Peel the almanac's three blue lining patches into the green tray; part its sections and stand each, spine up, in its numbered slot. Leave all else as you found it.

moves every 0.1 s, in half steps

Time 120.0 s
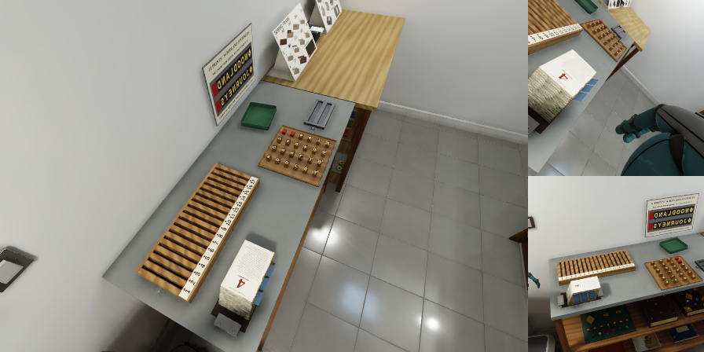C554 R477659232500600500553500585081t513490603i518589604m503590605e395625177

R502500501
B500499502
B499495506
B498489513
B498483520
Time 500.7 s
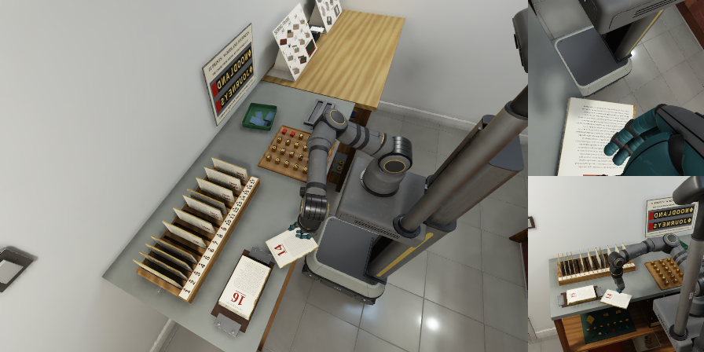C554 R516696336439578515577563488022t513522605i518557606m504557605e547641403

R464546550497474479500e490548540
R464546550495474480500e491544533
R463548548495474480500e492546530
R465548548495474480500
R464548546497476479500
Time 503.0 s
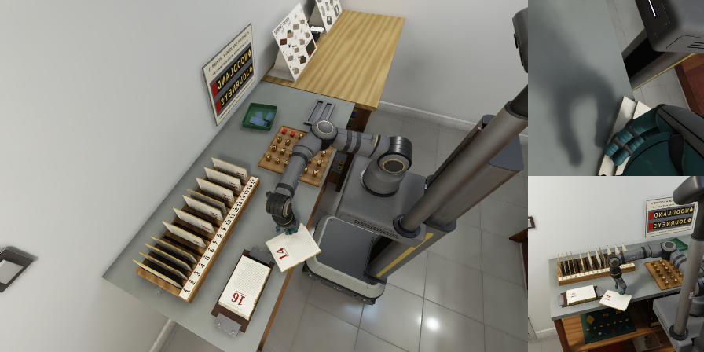C554 R508715345460591495591541512022t513522605i518557606m504557605e543657408

R519490471500502504500
R521480475501506511500
R535468461501516526500e505474496
R554462441503528543500
R570466423505536557500
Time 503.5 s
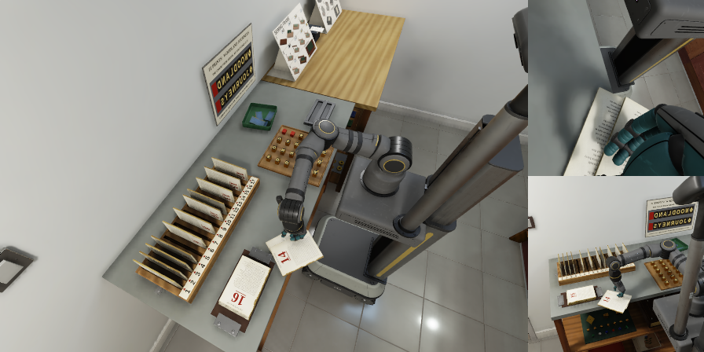C554 R513711337449586499586551506022t513522605i518557606m504557605e543653405

R578474412506540564500
R579484405504542565500
R576490404502540561500e515458378
R565496414501534553500
R552498431501526539500
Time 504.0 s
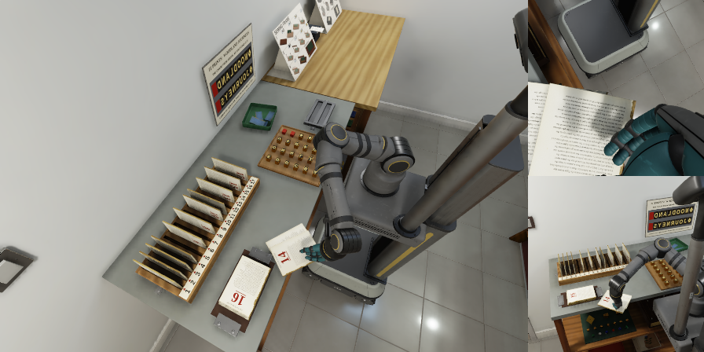C554 R527707319421557520556582489022t513522605i518557606m504557605e546642386

R531500459499516525500
R515500480499508512500
hold
hold
hold
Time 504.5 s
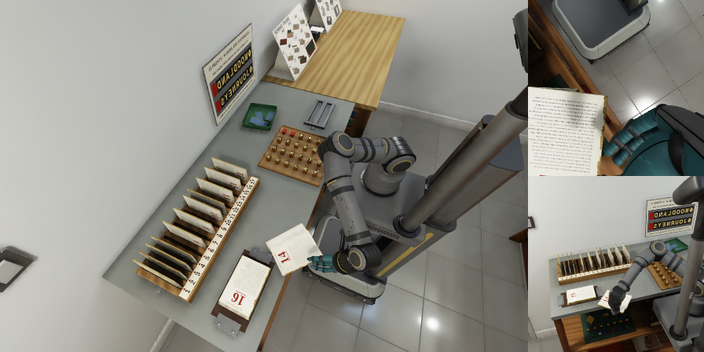C554 R531707314416548526546587485022t513522605i518557606m504557605e548642378

R498522492501484502500
R499546483502470504500
R499564483502470504500
R497566495
R493552514
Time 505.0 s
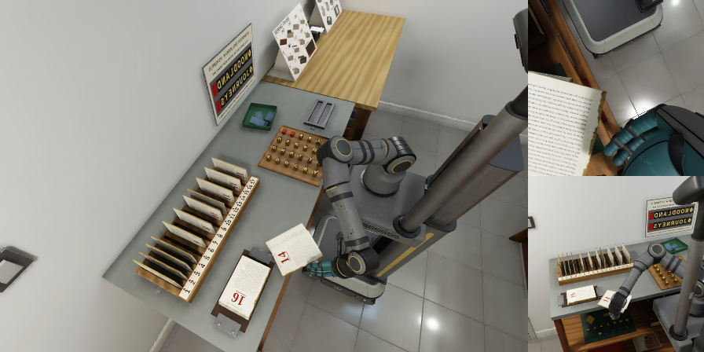C554 R530716311413547514546588493022t513522605i518557606m504557605e547645376

R488534530
R482516542
R481504544t500504500i500495500m500497500
R485496534t500506500i500493500m500495500
R492492519i500493500m500495500
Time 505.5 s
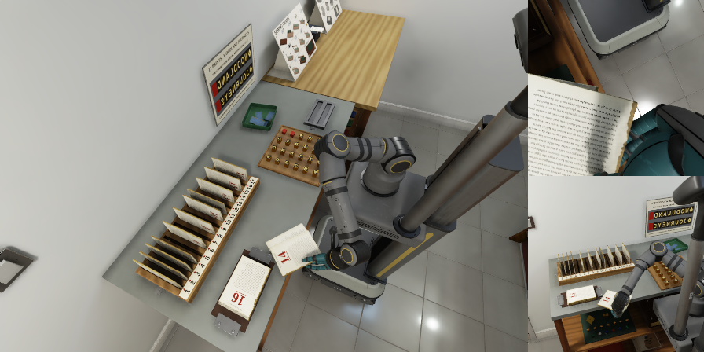C554 R527719318413547514546588493014t513526605i518552606m504554605e546645382

Rt500506500i500493500m500495500
Rt500505500i500493500m500495500
Rt500505500i500492499m500495500
Rt499501500i500498499m500495500
Rm500495500
